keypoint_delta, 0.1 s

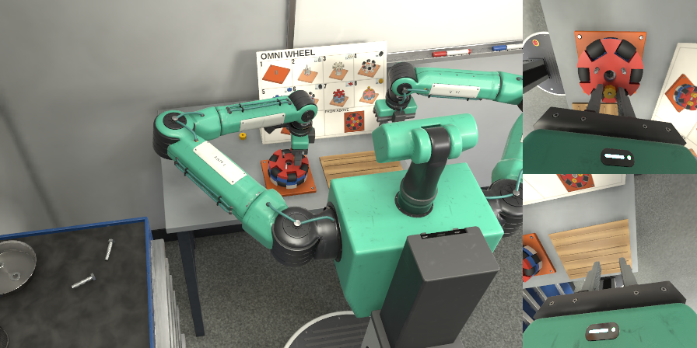R 390 1206 1191, 0 100 1, 99 0 16, 35. L 119 1272 1148, 0 100 0, 0 0 100, 27. Base. Camera 1362, 1 76 65, 100 -1 0

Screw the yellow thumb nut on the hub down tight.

R500500500 L500500500501500489499500511 B500500500
